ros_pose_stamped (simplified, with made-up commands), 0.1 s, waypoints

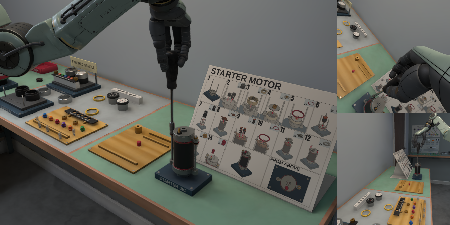R 664 126 330, 0 0 -100, 20 98 0, 26, tips 18 40 149, 28 82 150, 5 90 150, -16 64 143. Base. Camera 764 -689 580, -10 90 -42, 99 11 -1
pose: {position: {x: 0.6644, y: 0.1261, z: 0.3302}, orientation: {x: -0.099, y: -0.995, z: -0.002, w: 0.001}}
gripper: {position: 0.0263}
thumb: {thumb_x: 0.0181, thumb_y: 0.0404, thumb_z: 0.1487}
index: {index_x: 0.0276, index_y: 0.0817, index_z: 0.1495}
middle: {middle_x: 0.0052, middle_y: 0.0898, middle_z: 0.1497}
ring: {ring_x: -0.0159, ring_y: 0.0636, ring_z: 0.1433}
base: {forward: 0.0000, left: 0.0000, turn_left: 0.000}

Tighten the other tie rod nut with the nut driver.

pose: {position: {x: 0.6646, y: 0.1258, z: 0.3307}, orientation: {x: -0.108, y: -0.994, z: -0.001, w: 0.000}}
gripper: {position: 0.0240}
thumb: {thumb_x: 0.0180, thumb_y: 0.0438, thumb_z: 0.1482}
index: {index_x: 0.0276, index_y: 0.0809, index_z: 0.1505}
middle: {middle_x: 0.0052, middle_y: 0.0877, middle_z: 0.1497}
ring: {ring_x: -0.0163, ring_y: 0.0634, ring_z: 0.1433}
